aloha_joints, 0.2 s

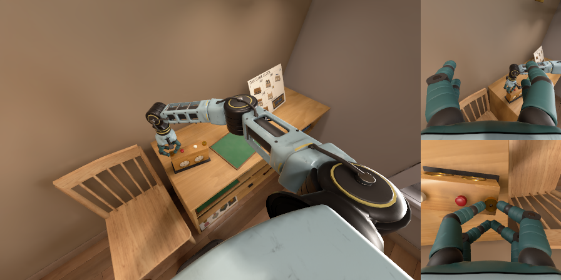R joints 81 18 -98 61 -92 76 137, 572 -110 130, 0 0 -100, 5 100 0, 17, tips 18 -16 130, 19 17 130, -19 5 127, -19 -5 126. L joints 24 55 21 141 -99 66 -75, 435 198 561, 79 -60 -14, -61 -79 -1, 112, tips 19 66 131, 19 -66 131, -19 -66 131, -19 66 131. Torso joints 777. Base. Head -33 48. Camera 119 -42 675, 55 -37 -75, -55 -83 0
[0.424, 0.956, 0.364, 2.468, -1.721, 1.152, -1.314, 1.00, 0.019, 0.066, 0.131, 0.019, -0.066, 0.131, -0.019, -0.066, 0.131, -0.019, 0.066, 0.131, 1.421, 0.316, -1.709, 1.065, -1.611, 1.335, 2.387, 0.15, 0.018, -0.016, 0.130, 0.019, 0.017, 0.130, -0.019, 0.005, 0.127, -0.019, -0.005, 0.126, 0.777, 0.000, 0.000, 0.000, -0.584, 0.845]

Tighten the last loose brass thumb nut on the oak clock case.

[0.424, 0.957, 0.363, 2.467, -1.721, 1.151, -1.314, 1.00, 0.019, 0.066, 0.131, 0.019, -0.066, 0.131, -0.019, -0.066, 0.131, -0.019, 0.066, 0.131, 1.420, 0.327, -1.706, 1.072, -1.614, 1.338, 2.611, 0.02, 0.019, 0.007, 0.118, 0.019, -0.020, 0.108, -0.019, -0.018, 0.110, -0.019, 0.018, 0.110, 0.777, 0.000, 0.000, 0.000, -0.583, 0.845]
